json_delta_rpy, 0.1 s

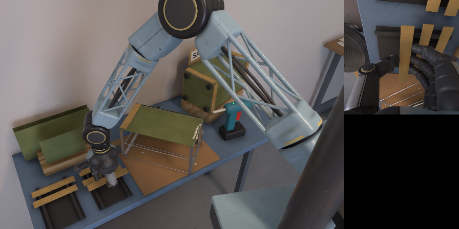R 487 502 59, 6 -1 -100, 92 38 5, 24, tips 0 -16 176, 30 31 178, 0 31 178, -30 30 178. Base. Camera -243 426 986, 74 -16 -65, -19 -98 3

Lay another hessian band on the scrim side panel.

{"arm": {"position": {"x": 0.2, "y": -10.4, "z": 19.0}, "rotation": {"roll": -1.9, "pitch": -4.4, "yaw": 2.6}, "grip": 0.05}}
